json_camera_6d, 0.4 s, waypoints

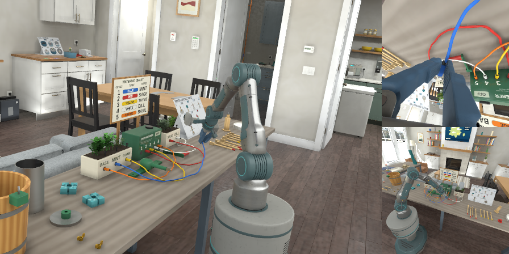R 62 80 2119, -26 64 72, -94 0 -34, 10. Base. Camera 743, 11 -96 -25
{"arm": {"position": [0.062, 0.080, 2.119], "rotation": [0.218, 0.768, -0.603, -0.939, -0.002, -0.343], "gripper": 0.010}, "base": [0.000, 0.000, 0.000]}

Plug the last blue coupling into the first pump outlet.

{"arm": {"position": [-0.036, 0.079, 2.079], "rotation": [0.607, 0.717, -0.343, -0.706, 0.290, -0.646], "gripper": 0.000}, "base": [0.000, 0.000, 0.000]}
